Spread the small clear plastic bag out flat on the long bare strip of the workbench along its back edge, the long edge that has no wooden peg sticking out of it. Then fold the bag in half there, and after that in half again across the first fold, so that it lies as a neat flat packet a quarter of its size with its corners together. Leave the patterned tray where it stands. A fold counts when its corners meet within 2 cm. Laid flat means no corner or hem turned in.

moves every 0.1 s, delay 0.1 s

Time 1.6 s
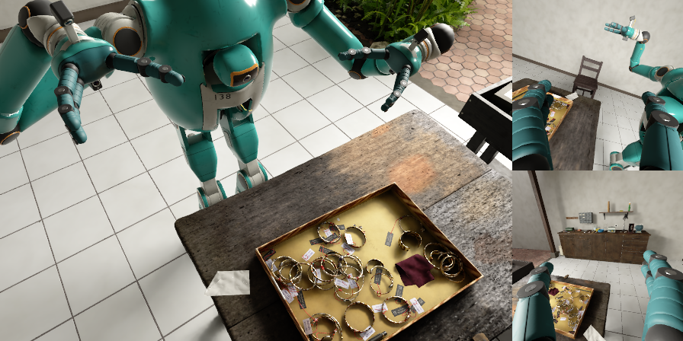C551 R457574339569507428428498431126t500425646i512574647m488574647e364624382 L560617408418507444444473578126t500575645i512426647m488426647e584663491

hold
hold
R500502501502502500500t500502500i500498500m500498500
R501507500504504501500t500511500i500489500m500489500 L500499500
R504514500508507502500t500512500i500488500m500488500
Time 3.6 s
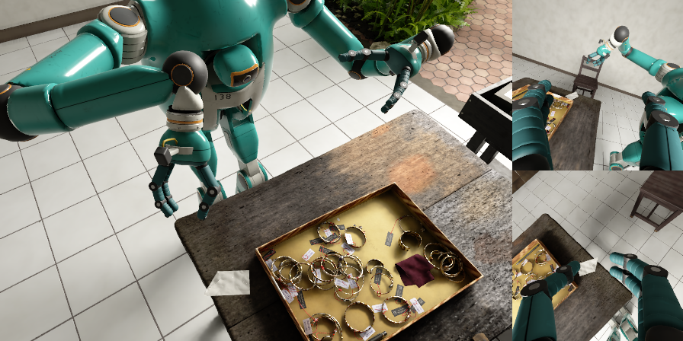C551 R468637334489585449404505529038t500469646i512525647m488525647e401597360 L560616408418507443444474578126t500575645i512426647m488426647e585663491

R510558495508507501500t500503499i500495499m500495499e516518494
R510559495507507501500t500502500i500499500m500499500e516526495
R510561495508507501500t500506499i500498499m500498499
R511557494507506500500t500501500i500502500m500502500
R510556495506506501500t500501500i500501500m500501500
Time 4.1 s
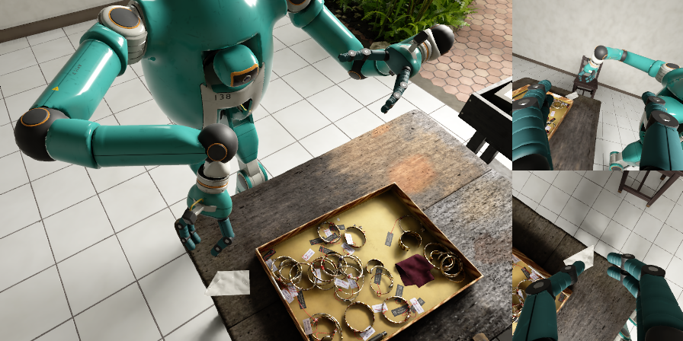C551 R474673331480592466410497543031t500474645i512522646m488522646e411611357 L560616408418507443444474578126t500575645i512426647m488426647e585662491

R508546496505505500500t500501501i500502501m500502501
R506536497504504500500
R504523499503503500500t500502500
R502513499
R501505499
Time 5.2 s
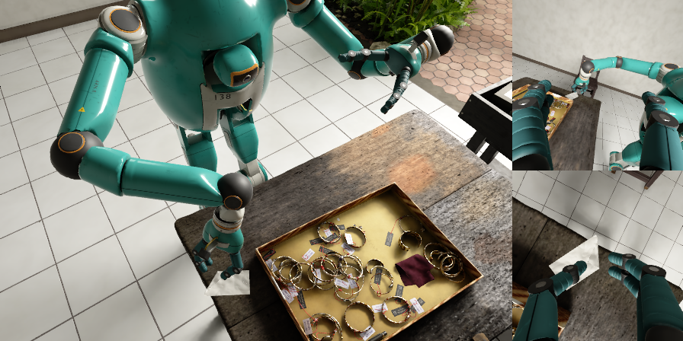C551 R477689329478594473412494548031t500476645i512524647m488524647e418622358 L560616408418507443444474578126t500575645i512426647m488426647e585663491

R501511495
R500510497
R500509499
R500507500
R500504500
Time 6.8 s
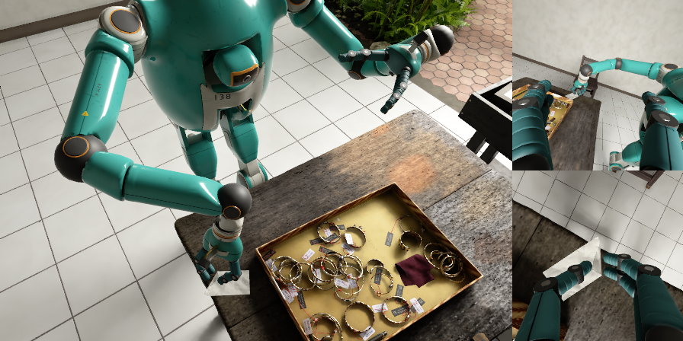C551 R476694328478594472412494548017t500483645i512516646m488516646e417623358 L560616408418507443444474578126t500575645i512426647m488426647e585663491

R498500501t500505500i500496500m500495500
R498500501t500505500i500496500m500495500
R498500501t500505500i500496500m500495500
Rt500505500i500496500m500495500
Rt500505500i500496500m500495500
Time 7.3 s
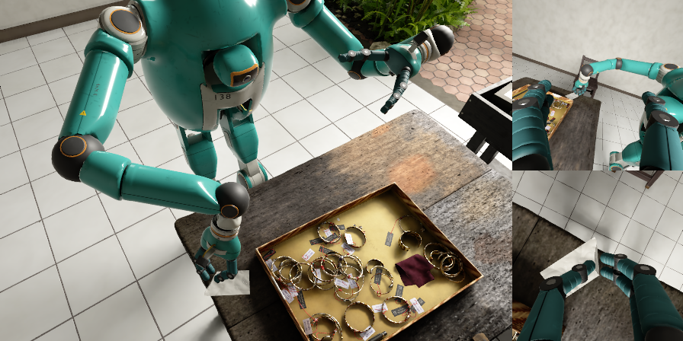C551 R475694328478594472412494548003t500490645i512510646m488509647e416623358 L560616408418507443444474578126t500575645i512426647m488426647e585663491

Rt500504500i500496500m500495500
Rt500505500i500496500m500495500
Rt500505500i500496500m500495500
Rt500505500i500496500m500494500
Ri500495500
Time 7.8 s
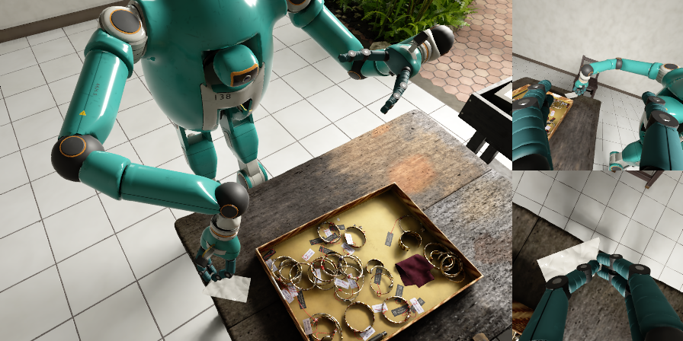C551 R475694328478594472412494548000t500495647i512506647m488506648e416623358 L560616408418507443444474578126t500575645i512426647m488426647e585663491

R500498500t500502499i500495500
R500494500t500505497i500498499m500494497
R500490500t500509496i500496498m500491496
R500487500t500513494i500495497m500489495
R500482500i500494497
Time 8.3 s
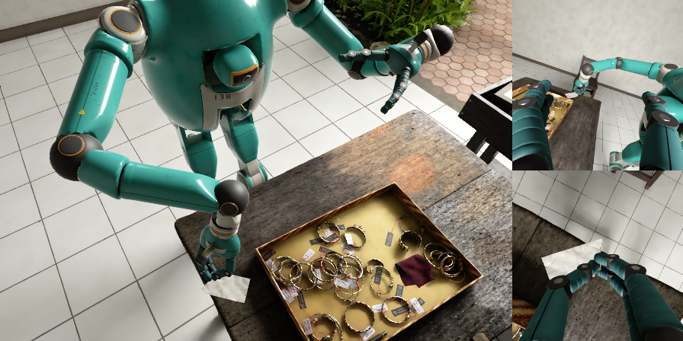C551 R475691328478594472412494548000t500496646i512503646m488505648e416621358 L560616408418507443444474578126t500575645i512426647m488426647e585663491

R500476500
R500471500t500511495
R500465500
R500464499
R500468500
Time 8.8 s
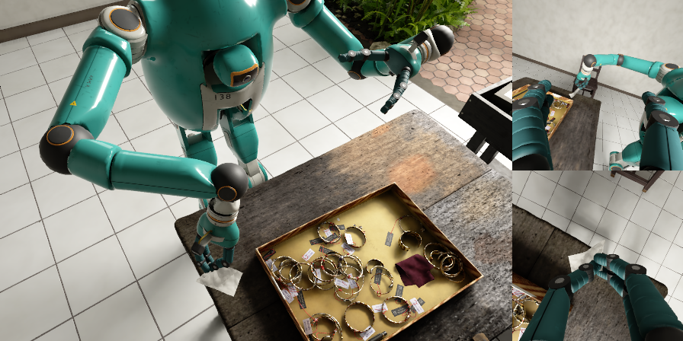C551 R475673328479594472412494548000t500497646i512503646m488504648e414613357 L560616408418507443444474578126t500575645i512426647m488426647e585663491

R500475500
R500483500
R500491500
hold
hold
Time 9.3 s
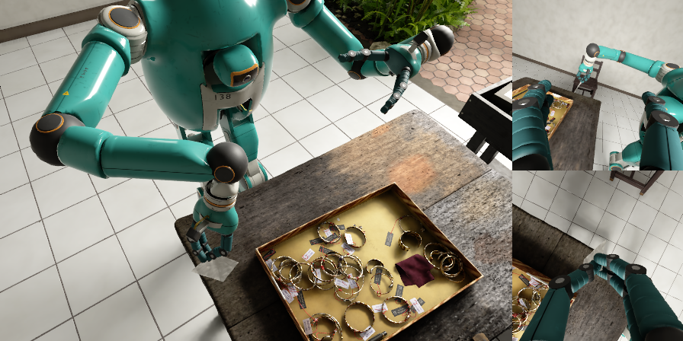C551 R475665328479594472412494548000t500497646i512503646m488504648e414609357 L560616408418507443444474578126t500575645i512426647m488426647e585663491

hold
hold
R498500501500498500500
R496500502500495500500
R491500503500490500500
R487500505501486499500
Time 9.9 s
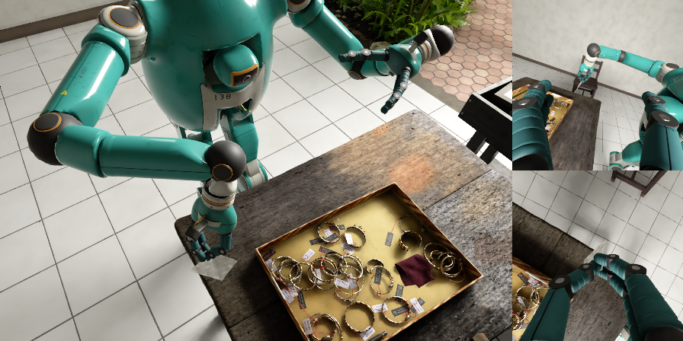C551 R474665329480594471410494543000t500497646i512503646m488505648e410609357 L560616408418507443444474578126t500575645i512426647m488426647e585663491

R483500507501481498500
R481501508500477498500
R479501508500476499500
R479501509501476499500
R479501509501475498500
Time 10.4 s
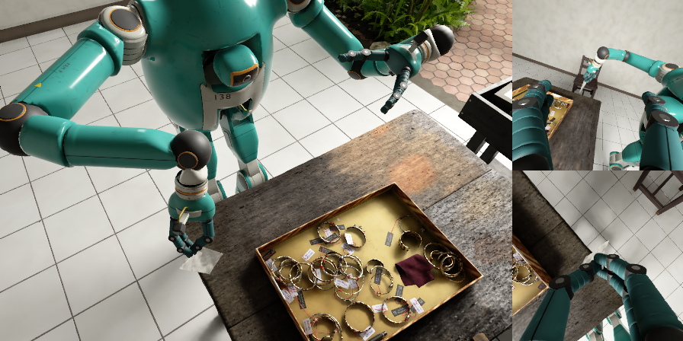C551 R464665333494594466400496505000t500497646i512503646m488505648e391605362 L560616408418507443444474578126t500575645i512426647m488426647e585663491

R479500508501475498500
R479500508501476498500
R480501508501476498500
R482503507500475498500
R484506506500476499500
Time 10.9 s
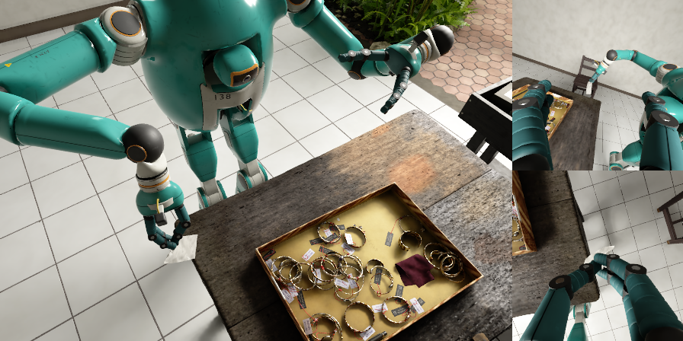C551 R453666337513594469409499459000t500497646i512503646m488505648e373598374 L560616408418507443444474578126t500575645i512426647m488426647e585663491

R486512506499481501500
R488518507497487503500
R494529506494494507500e504509495
R501537506492501510500
R510537507491505511500
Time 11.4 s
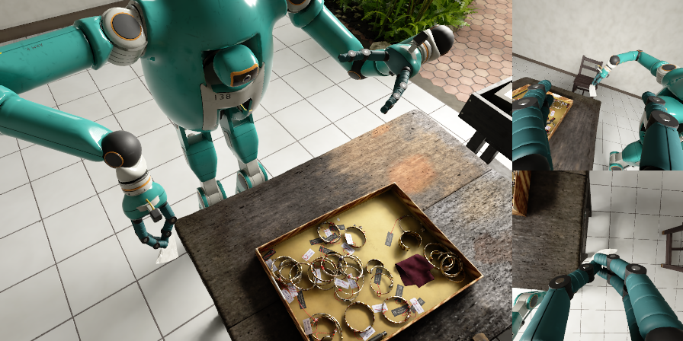C551 R448679341511593465422487439000t500497646i512503646m488505648e372601374 L560616408418507443444474578126t500575645i512426647m488426647e585663491

R515530509490506511500
R521520512490506512500
R525510514489506512500
R527504515489505512500
R527502516490505512500e560526485
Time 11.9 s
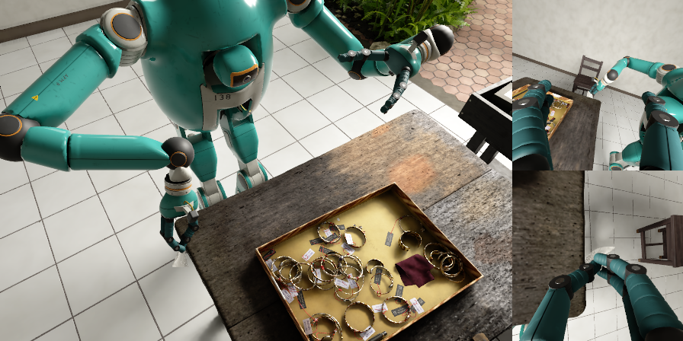C551 R458688346490586450421462451000t500497646i512503646m488505648e396621362 L560616408418507443444474578126t500575645i512426647m488426647e585663491

R527501516492505510500e560513488
R527501516494504508500e557502491
R526501515496502504500e550494495
R526501515e542489497
R525500515e539486499
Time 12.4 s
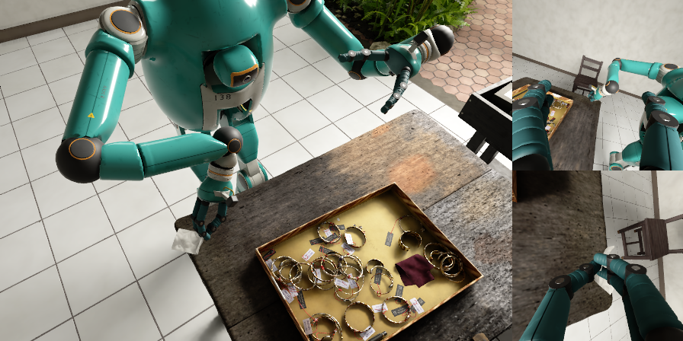C551 R472689355475577441425446462000t500497646i512503646m488505648e424622358 L560616408418507443444474578126t500575645i512426647m488426647e585663491

R525500516e539485501
R525500515e539484503
R524500514e537484505
R518500511500500501500e528489505
R512499508e518493504
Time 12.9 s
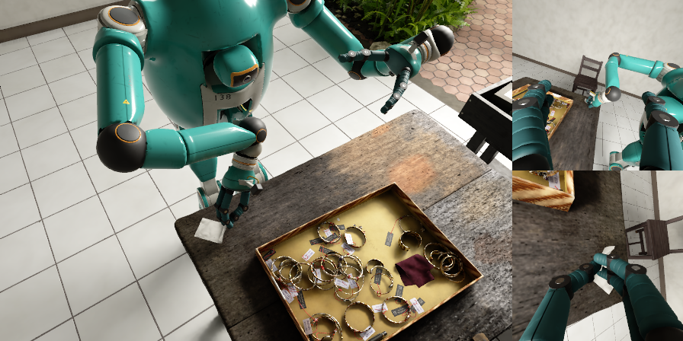C551 R486689363475577441425446462000t500497646i512503646m488505648e444615360 L560616408418507443444474578126t500575645i512426647m488426647e585663491

R506500504e508497502
Re502498501
hold
hold
hold
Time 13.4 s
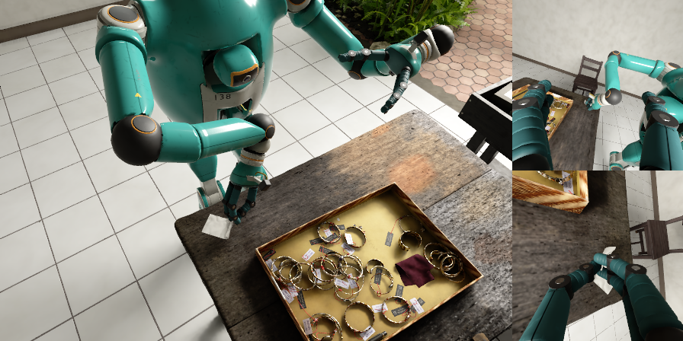C551 R488689364475577441425446462000t500497646i512503646m488505648e446614360 L560616408418507443444474578126t500575645i512426647m488426647e585663491

Rt500505496i500498498m500494496
Rt500495499i500506500m500503498
Rt500489499i500510500m500509498
Rt500488500i500510501m500510499
Rt500490501m500509500
Rt500496500m500504500
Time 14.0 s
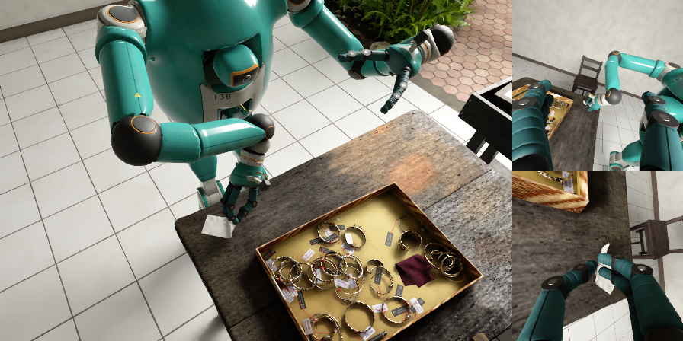C551 R488689364475577441425446462010t500486645i512512647m488513646e446614360 L560616408418507443444474578126t500575645i512426647m488426647e585663491

Rt500499500
Rt500496500i500505500m500504500
hold
hold
hold
Rt500496500i500504500m500504500
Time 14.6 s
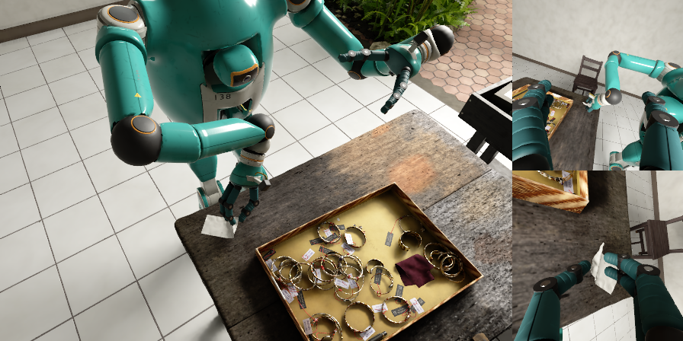C551 R488689364475577441425446462021t500481645i512518647m488518646e446614360 L560616408418507443444474578126t500575645i512426647m488426647e585663491

R500499500t500495500i500505500m500505500
R500498500t500496500i500504500m500504500e503492500
R500494500t500490500i500511500m500510500e504486500
R500489500t500483500i500518500m500517500e502483499 L499501500
R498482498501500499500t500476500i500524500m500524500e498477498 L496503498502499500500
R495478496503500498500t500473500i500527500m500528500e489475496 L491506494505499501500
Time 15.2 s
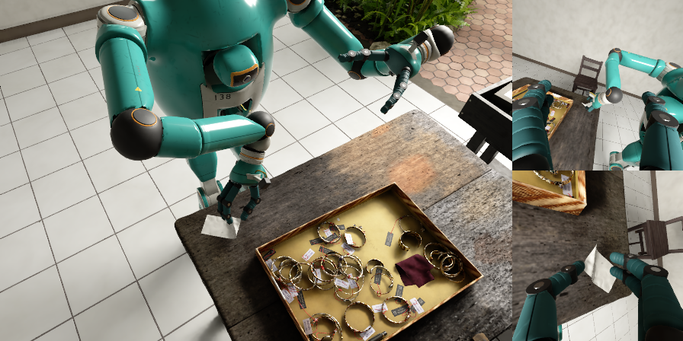C551 R488685364475577441425446461049t500466646i512532647m488532647e447606360 L560617408418507443444473578126t500575645i512426647m488426647e585663491

R491482493507500493500t500472500i500528500m500529500 L483512489509498503500
R487490491513499488500t500475500i500523500m500527500 L475518483513497505500
R481496488517498485500i500517499e427494493 L466524478516497506500
R479498486519498482500t500491499i500510499m500509499 L461527475519496506500
R478499484519498482500t500496499 L460529474521495507500
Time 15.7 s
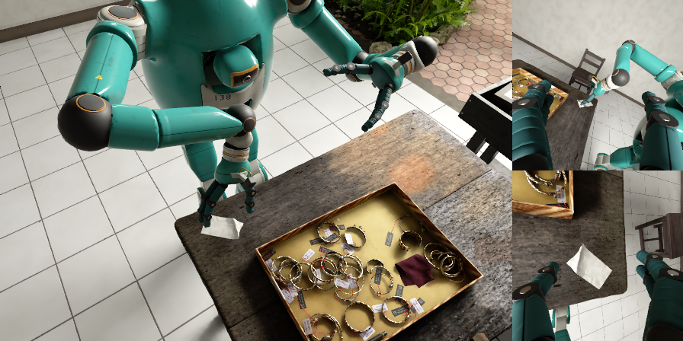C551 R481679359493591459418471451122t500430646i512567647m488570647e416599357 L547626399420514442443452567126t500575645i512426647m488426647e582665489

R478500485519498482500 L460530473521495507500
R478499485519498481500t500499500 L460530473520496507500
R478500484519498481500 L459529473520496507500
R478500483519498482500 L459530473521495507500e487506475
R478500483519498482500 L460530473521495507500e484506472
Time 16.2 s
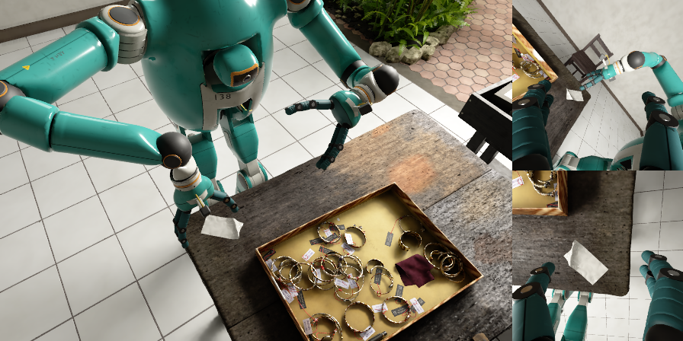C551 R469679352526596493418519446126t500428645i512571647m488571646e383596367 L525642384422526443448424538126t500575645i512426647m488426647e577667479

R479501483519498481500 L460530473521495507500e482505472
R479500483519498481500 L460528473521495507500e479503471
R479503485519498482500 L460529473521495507500
R481505486518497482500 L461529474520496506500
R482509487517497482500 L466526477517496505500
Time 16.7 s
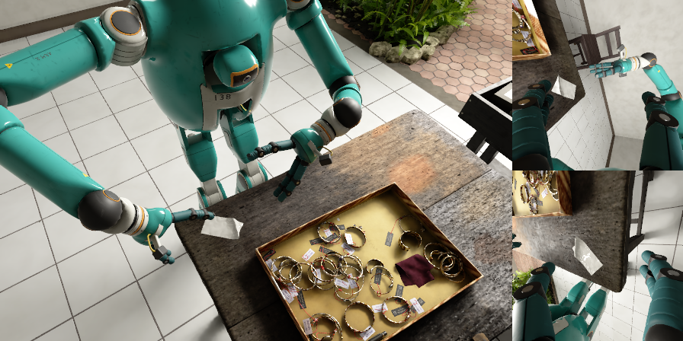C551 R458679344556578526434562458126t500428646i512571647m488571646e374603372 L502659370422537449458409500126t500575645i512426647m488426647e565669463

R481514486516498484500 L471521481514496505500
R479526486510499490500 L480514487510497504500
R477537485503500496500 L488508493506499502500
R479540487 L495503497
R484536490e514523496
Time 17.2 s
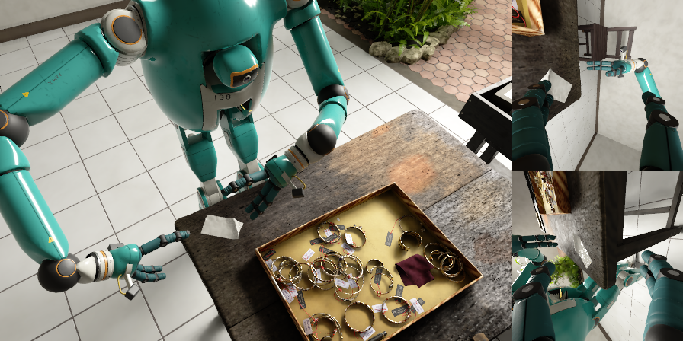C551 R447692336569560541449580470126t500428646i512571647m488571646e379620369 L491668362421541454465409480126t500575645i512426647m488426647e558669456

R490527494
R494516496
R497508499
hold
hold
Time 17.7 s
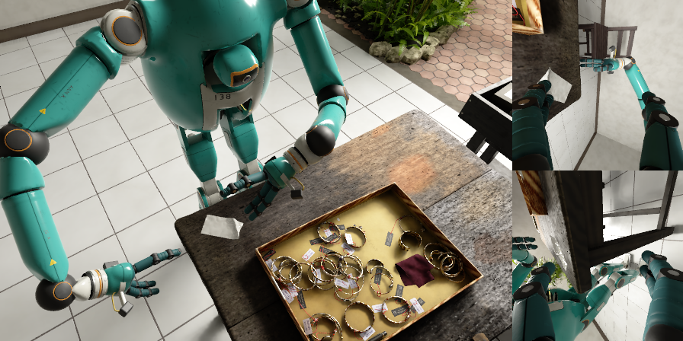C551 R443702334569560541448580470126t500428646i512571647m488571646e383626369 L491668362421541454464409480126t500575645i512426647m488426647e558669456

hold
hold
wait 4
R500506500 L499501500501502500500
R500513501 L497502500501506499500
R501521503 L494503499500512499500
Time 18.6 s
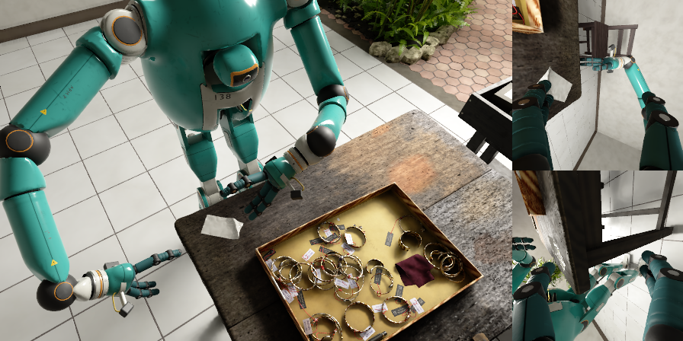C551 R442705334569560541448580470126t500428646i512571647m488571646e384628369 L490668362420542457463409480126t500575645i512426647m488426647e558668454

R503527503 L492504499500516499500
R504530503 L492504499500518498500
R504529503 L492504499500519498500
R503523502 L491504500500519498500
R502516501 L490505500501519498500
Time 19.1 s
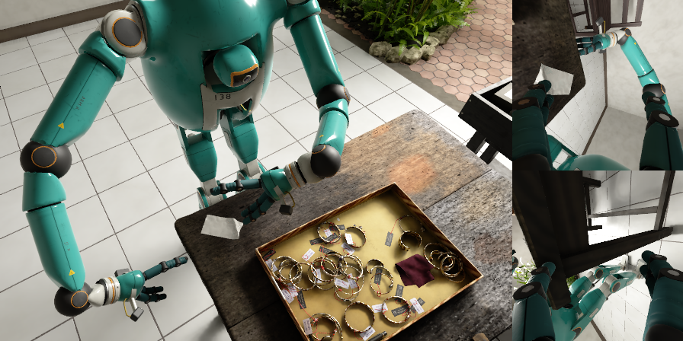C551 R444720335569560541448580470126t500428646i512571647m488571646e391639369 L485671362411545489456411496126t500575645i512426647m488426647e554658442

L490505499501519498500
R500502500 L491505499500519498500
L493506499500518498500
L495506499500515498500
L496507500500509499500
